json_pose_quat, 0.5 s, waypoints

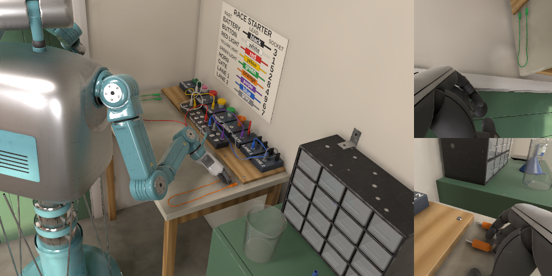R 278 -561 4, 41 -42 -81, -72 -70 0, 34, tips 15 13 109, 15 80 110, 6 44 75. L 383 102 295, 4 50 -87, -99 10 1, 12, tips 18 -28 107, 17 -66 108, 7 -44 74. Base. Camera -888 -670 994, 81 13 -58, 23 -97 9
{"right": {"position": [0.278, -0.561, 0.004], "rotation": [0.119, 0.875, -0.371, 0.287], "gripper": 0.034, "thumb": [0.015, 0.013, 0.109], "index": [0.015, 0.080, 0.110], "middle": [0.006, 0.044, 0.075]}, "left": {"position": [0.383, 0.102, 0.295], "rotation": [0.189, -0.646, 0.718, 0.177], "gripper": 0.012, "thumb": [0.018, -0.028, 0.107], "index": [0.017, -0.066, 0.108], "middle": [0.007, -0.044, 0.074]}, "base": [0.000, 0.000, 0.000]}

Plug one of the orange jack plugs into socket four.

{"right": {"position": [0.269, -0.570, 0.004], "index": [0.015, 0.080, 0.111]}, "left": {"thumb": [0.017, -0.028, 0.107], "middle": [0.006, -0.044, 0.075]}}
